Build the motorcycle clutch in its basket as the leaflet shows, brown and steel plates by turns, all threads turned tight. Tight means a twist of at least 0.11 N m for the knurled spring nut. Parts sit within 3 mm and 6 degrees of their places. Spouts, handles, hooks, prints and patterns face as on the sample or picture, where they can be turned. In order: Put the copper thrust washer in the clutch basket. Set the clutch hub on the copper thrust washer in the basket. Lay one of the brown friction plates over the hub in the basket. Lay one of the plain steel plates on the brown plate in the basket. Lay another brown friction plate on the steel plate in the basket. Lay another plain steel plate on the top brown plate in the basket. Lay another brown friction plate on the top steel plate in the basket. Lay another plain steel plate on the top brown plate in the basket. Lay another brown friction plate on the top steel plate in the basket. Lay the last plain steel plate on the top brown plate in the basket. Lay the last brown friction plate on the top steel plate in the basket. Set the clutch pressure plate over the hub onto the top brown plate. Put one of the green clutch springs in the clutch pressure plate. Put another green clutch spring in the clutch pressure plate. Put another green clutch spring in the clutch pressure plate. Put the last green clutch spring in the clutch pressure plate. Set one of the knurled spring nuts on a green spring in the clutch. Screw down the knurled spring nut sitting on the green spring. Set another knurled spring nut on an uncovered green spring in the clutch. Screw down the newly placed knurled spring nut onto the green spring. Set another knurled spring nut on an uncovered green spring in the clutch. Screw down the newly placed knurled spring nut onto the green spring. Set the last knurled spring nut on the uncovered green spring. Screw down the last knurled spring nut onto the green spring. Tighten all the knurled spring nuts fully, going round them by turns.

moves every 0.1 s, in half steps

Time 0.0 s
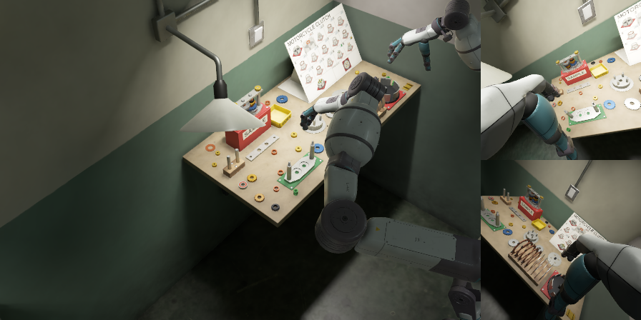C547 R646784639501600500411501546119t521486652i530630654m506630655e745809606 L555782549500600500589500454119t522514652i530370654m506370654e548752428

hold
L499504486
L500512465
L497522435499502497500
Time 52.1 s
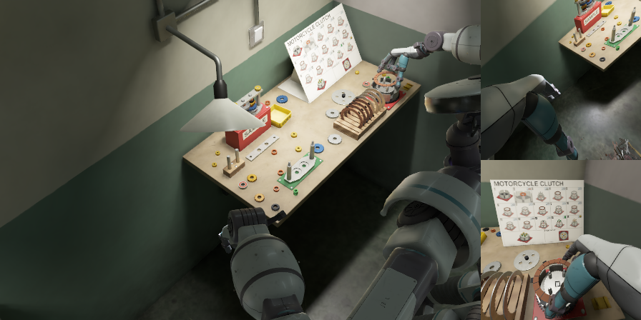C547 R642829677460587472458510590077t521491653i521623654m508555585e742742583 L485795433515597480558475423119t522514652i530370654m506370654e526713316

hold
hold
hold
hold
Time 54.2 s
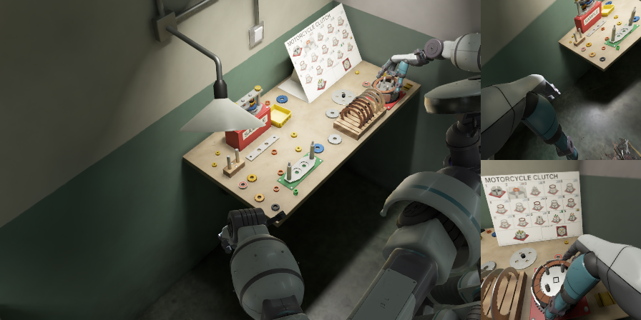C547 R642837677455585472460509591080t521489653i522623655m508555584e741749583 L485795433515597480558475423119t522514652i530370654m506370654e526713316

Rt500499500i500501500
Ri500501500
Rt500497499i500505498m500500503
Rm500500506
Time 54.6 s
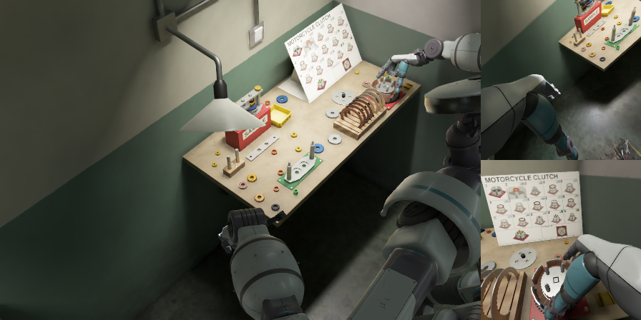C547 R642837677455585472460509591081t521488652i522624655m508554585e741749583 L485795433515597480558475423119t522514652i530370654m506370654e526713316

Rm500500507
Rt501499500m500500505
Ri500506498m500500503
Rm500500502
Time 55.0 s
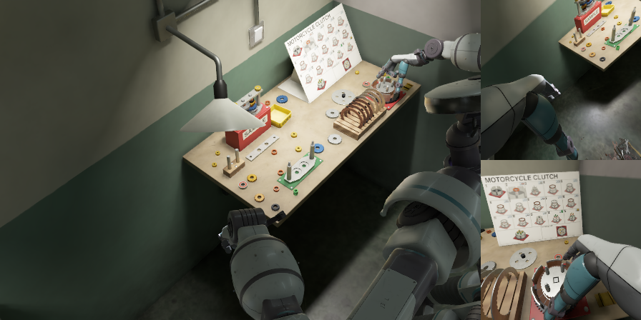C547 R642837677455585472460509591083t521486652i522625654m508554592e741749583 L485795433515597480558475423119t522514652i530370654m506370654e526713316

hold
hold
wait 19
R500486500
R497470495499496502500
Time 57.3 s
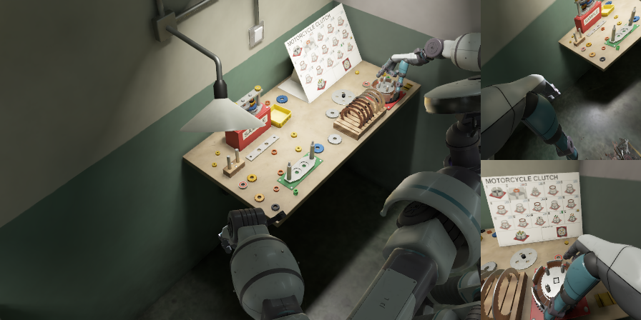C547 R642835677455585472460509591084t521486652i522626654m508554593e741748583 L485795433515597480558475423119t522514652i530370654m506370654e526713316

R482456476497484510500
R463456454495470517500
R444472434494458523500e491524504
R436498424492454527500e482560503
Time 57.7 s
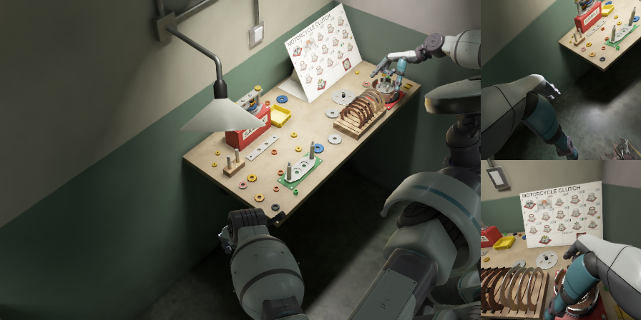C547 R633827665453578458439506579084t521486652i522626654m508554593e741748583 L485795433515597480558475423119t522514652i530370654m506370654e526713316

R449520444493462525500
R473532472493472517500
R489522489495484509500
hold
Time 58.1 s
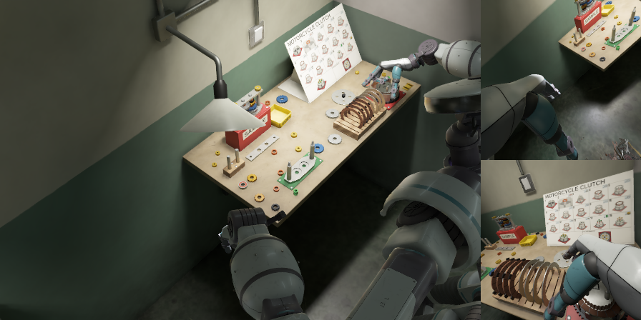C547 R628832659453571447426501567084t522486652i522626654m508554593e737762583 L485795433515597480558475423119t522514652i530370654m506370654e526713316

hold
hold
hold
hold
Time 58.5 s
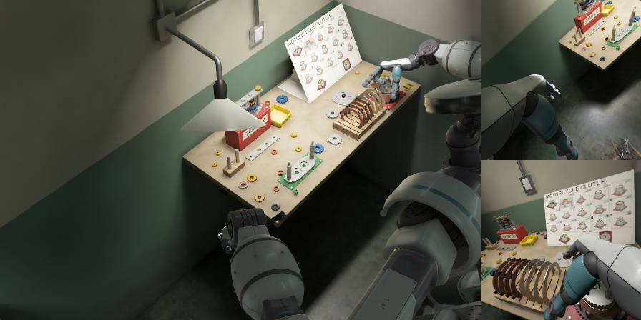C547 R628831659453571447426501567084t522486652i522626654m508554593e736763583 L485795433515597480558475423119t522514652i530370654m506370654e526713316

hold
hold
R500500500
hold
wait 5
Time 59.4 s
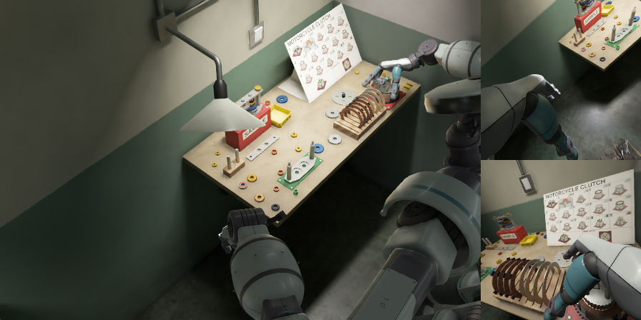C547 R628832659453571447426501567084t522486652i522626654m508554593e736763583 L485795433515597480558475423119t522514652i530370654m506370654e526713316

R492510492
R485520486501502502500
R485526481
R486524484
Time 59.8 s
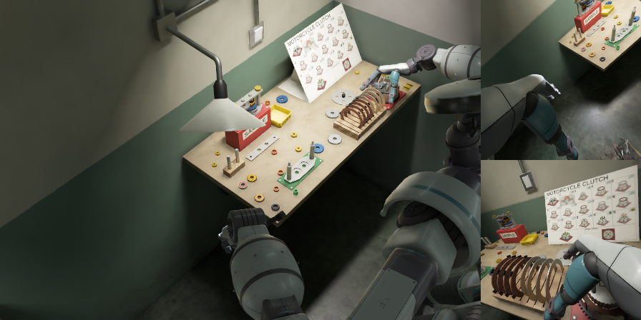C547 R625836656452571448426500568084t522486652i522626654m508554593e737764583 L485795433515597480558475423119t522514652i530370654m506370654e526713316

R485520486
R487518486
R492510492
hold
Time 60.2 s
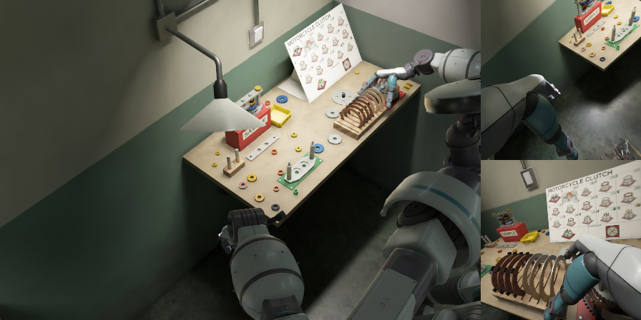C547 R623839653452571448426500568084t522486652i522626654m508554593e736766582 L485795433515597480558475423119t522514652i530370654m506370654e526713316

hold
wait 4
Rt500507502i500497501
Rt500509502i500495501
Rt500508501i500495500
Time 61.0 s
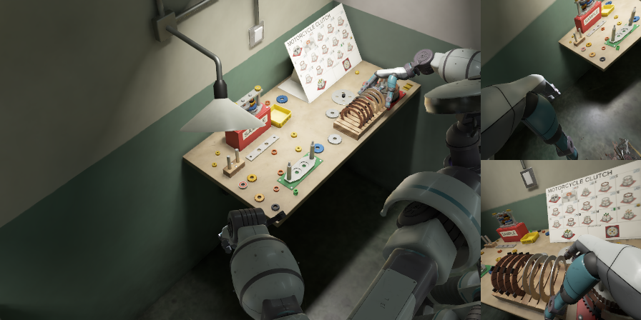C547 R623839654452571448426500568078t522491653i522623655m508554593e736766582 L485795433515597480558475423119t522514652i530370654m506370654e526713316

Rt500505500i500495500
Rt499499500i499500500
Rt500502501i500497501m500500499
R500500500t500504501i500496501m500499496
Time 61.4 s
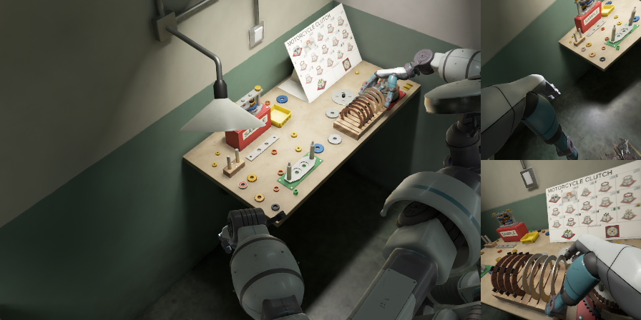C547 R623839654452571448426500568074t521493654i521621655m508554593e736766582 L485795433515597480558475423119t522514652i530370654m506370654e526713316

Rt500506501i500494501
Rm500500496
Rm500500496
Rm500500496
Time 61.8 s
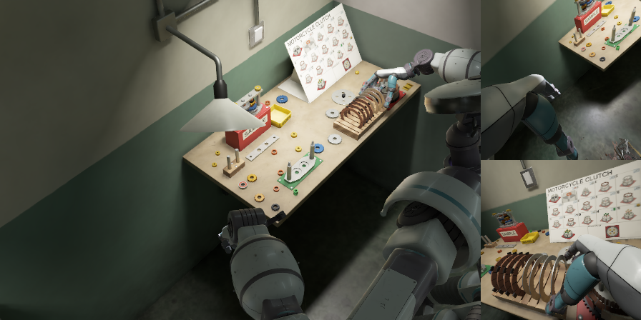C547 R623839654452571448426500568071t521495654i521619655m508554588e736766582 L485795433515597480558475423119t522514652i530370654m506370654e526713316

Rm500500496
hold
R500492500m500501497
R500476500
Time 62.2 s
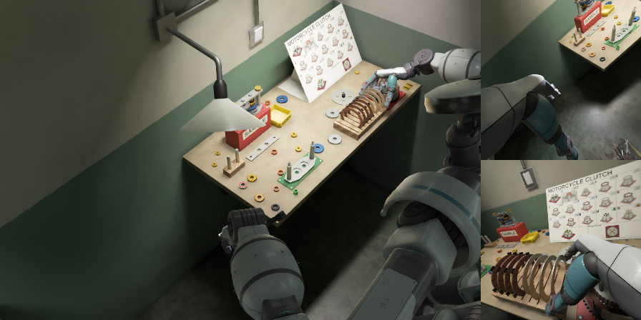C547 R623838654452571448426500568071t521495654i521619655m509554583e736766582 L485795433515597480558475423119t522514652i530370654m506370654e526713316

R500460500
R500448500
R505440505505498495500
R512436516520494489500
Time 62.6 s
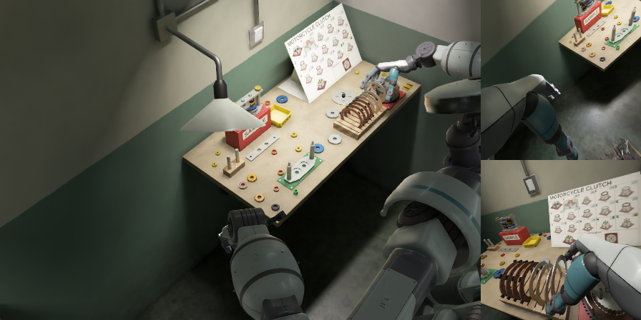C547 R623828654453572449426500567072t521495654i521619655m509555582e739759583 L485795433515597480558475423119t522514652i530370654m506370654e526713316

R518442524532490484500
R520456524539488478500
R517470519544488475500
R513480514546486476500
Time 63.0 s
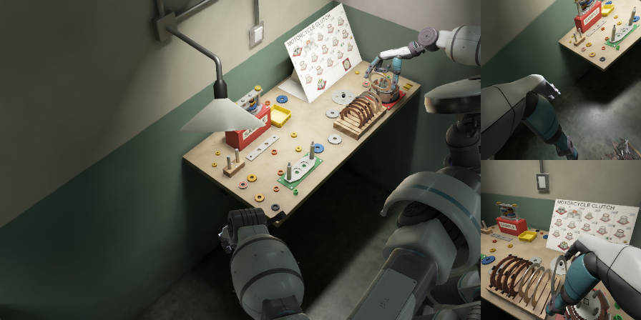C547 R628819660469590469420494560072t521495654i521619655m509555582e742745583 L485795433515597480558475423119t522514652i530370654m506370654e526713316

R509486511546486476500
R507492506546486476500
R505494504546486476500
R505500504544488477500
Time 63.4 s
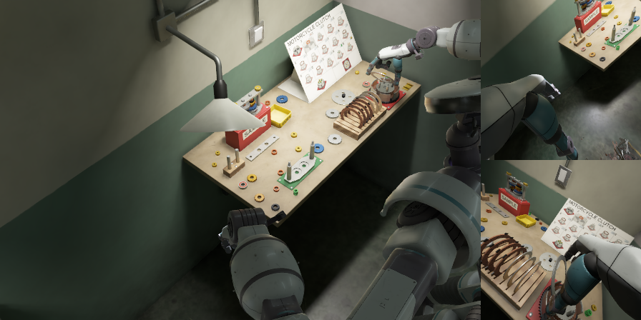C547 R631818663488599500413490548072t521495654i521619655m509555582e744734582 L485795433515597480558475423119t522514652i530370654m506370654e526713316

R503500503543488479500
R504502501539488480500
R506502502536490481500
R505506504536490481500
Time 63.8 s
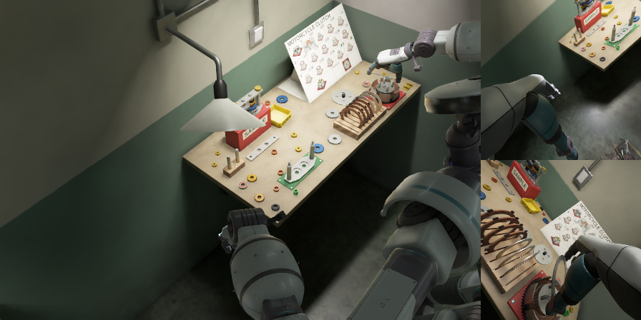C547 R632818665502596529408491538072t521495654i521619655m509555582e744728582 L485795433515597480558475423119t522514652i530370654m506370654e526713316

R507510506535490481500
R510514509534490483500
R513520514534490483500
R517532519534490483500
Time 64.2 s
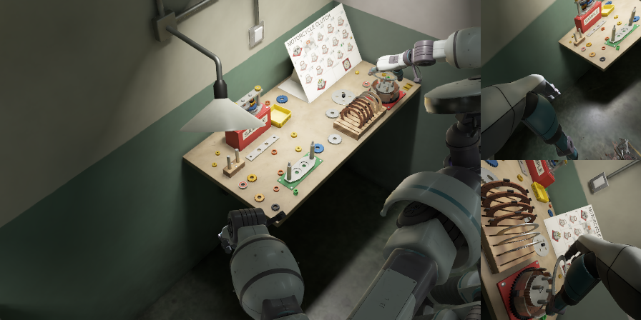C547 R635820668511585552404495528072t521495654i521619655m509555582e744729582 L485795433515597480558475423119t522514652i530370654m506370654e526713316

R520538524532492484500
R520538524525494486500
R515528519518494488500
R508514508510496494500
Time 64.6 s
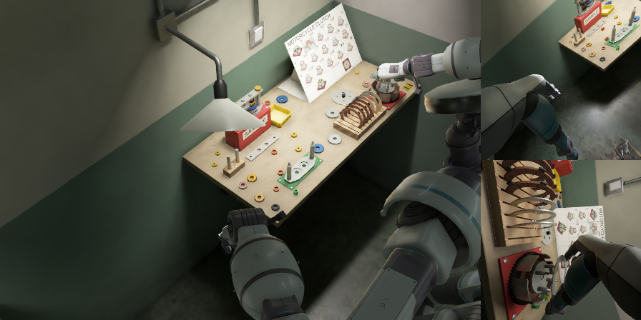C547 R639827673516572568403500523072t521495654i521619655m509555582e744734582 L485795433515597480558475423119t522514652i530370654m506370654e526713316

hold
hold
hold
hold
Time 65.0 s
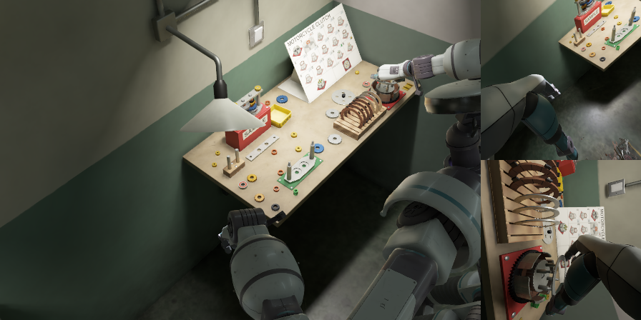C547 R639828673516571569402500522072t521495654i521619655m509555582e744734582 L485795433515597480558475423119t522514652i530370654m506370654e526713316

hold
hold
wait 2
R501514498509502498500
R501528498516502496500
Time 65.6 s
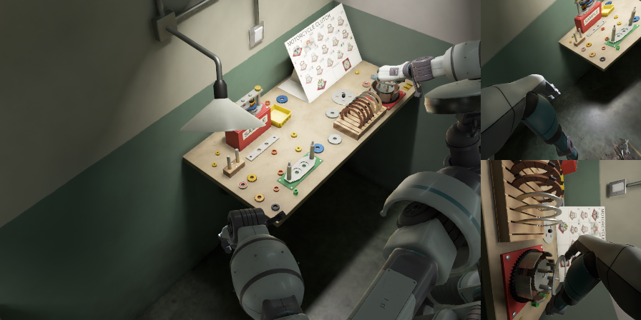C547 R639830673517568571403500523072t521495654i521619655m509555582e744735582 L485795433515597480558475423119t522514652i530370654m506370654e526713316

R499536498513500497500
R500534500
R501530498
R500520500
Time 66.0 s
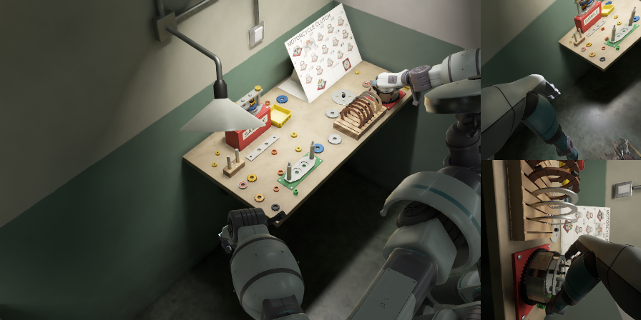C547 R639836673517565574403500523072t521495654i521619655m509555582e743742582 L485795433515597480558475423119t522514652i530370654m506370654e526713316

R500510500
R500504500
hold
hold
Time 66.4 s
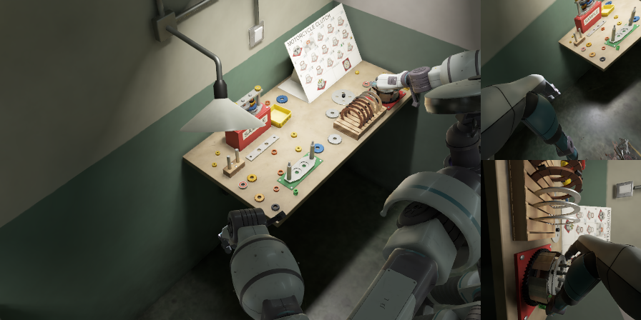C547 R639837673517565574403500523072t521495654i521619655m509555582e743743582 L485795433515597480558475423119t522514652i530370654m506370654e526713316

Rt500502500i500498500
Rt501500500i500499500
Rt500499500i500501500
hold
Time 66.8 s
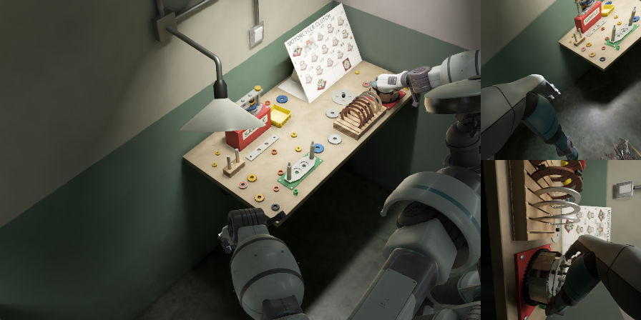C547 R639837673517565574403500523074t521493653i521620655m509555582e743743582 L485795433515597480558475423119t522514652i530370654m506370654e526713316

Rt500499500i500501500
Rt500499500i500502500
Rt500495499i500506499m500500501
Rt500494499i501508498m500499505
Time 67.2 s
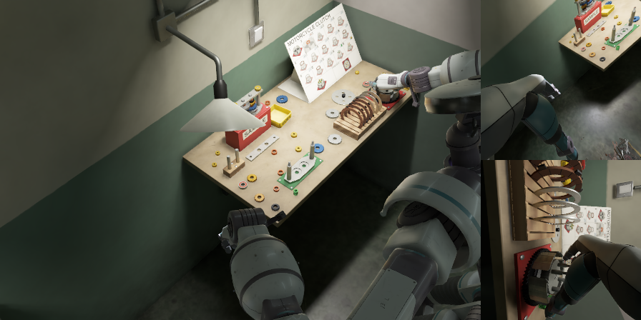C547 R639837673517565574403500523079t521490653i521625654m509555582e743743582 L485795433515597480558475423119t522514652i530370654m506370654e526713316

Rm500500507
Rt500497499m500500507
Rm500500506
hold
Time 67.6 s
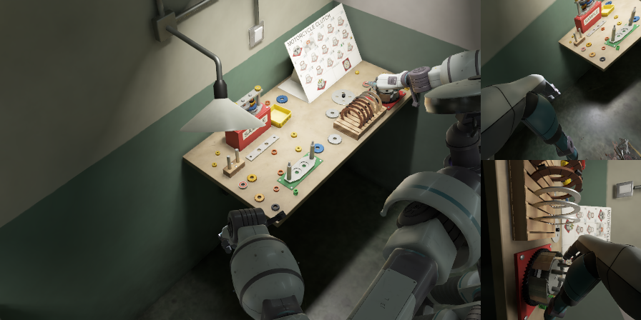C547 R639837673517565574403500523083t521487652i522625654m509554591e743743582 L485795433515597480558475423119t522514652i530370654m506370654e526713316

hold
Rm500500501
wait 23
R500486500
R495470495
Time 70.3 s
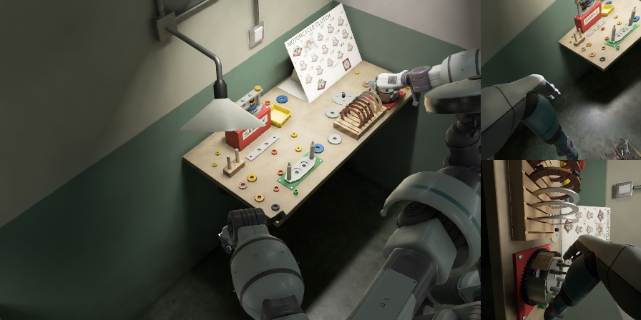C547 R639835673517565574403500523083t521486652i522625654m508554593e743742582 L485795433515597480558475423119t522514652i530370654m506370654e526713316

R473458472501504498500
R447458444501508496500
R428460424502512494500
R416464416502516492500
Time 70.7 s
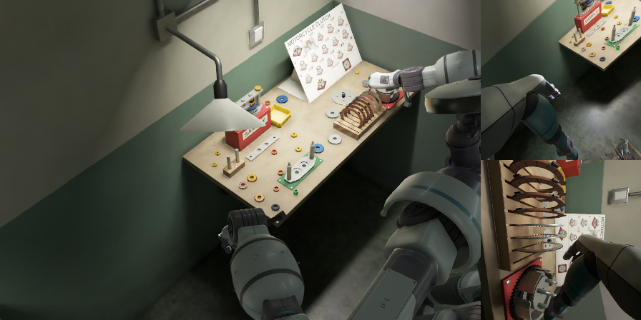C547 R627826661524563573404502529083t521486652i522625654m508554593e742745583 L485795433515597480558475423119t522514652i530370654m506370654e526713316

R414474414504520493500e453614514
R414484414505522491500e429632515
R414490415505524489500
R415496418505526489500
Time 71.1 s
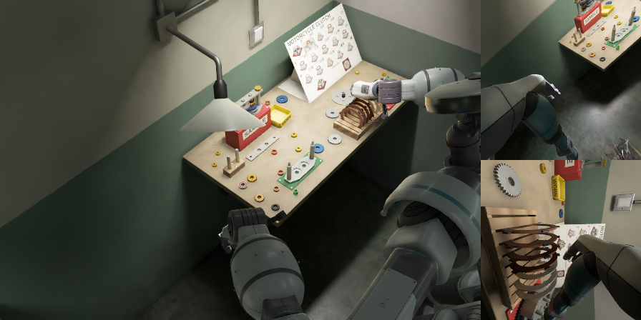C547 R610822642540559570411507544083t521486652i522625654m508554593e728772585 L485795433515597480558475423119t522514652i530370654m506370654e526713317

R415504418507528490500
R415508418508528488500e349626499
R415522418506528487500e346608492
R418532421505526489500e353590482
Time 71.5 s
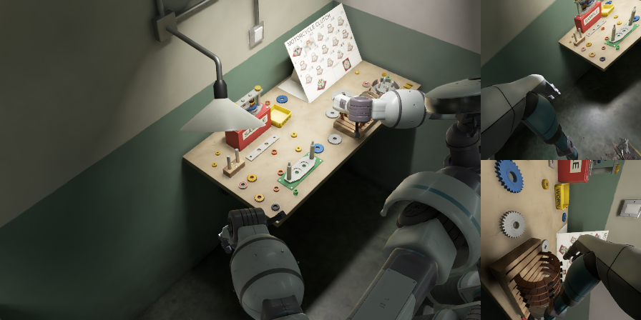C547 R594825625557553562422512561083t521486652i522625654m508554593e699799585 L485795433515597479558475423119t522514652i530370654m506370654e526713317

R435536436505520491500e386566478
R456532457504512493500e426542483
R477522477503506497500
hold
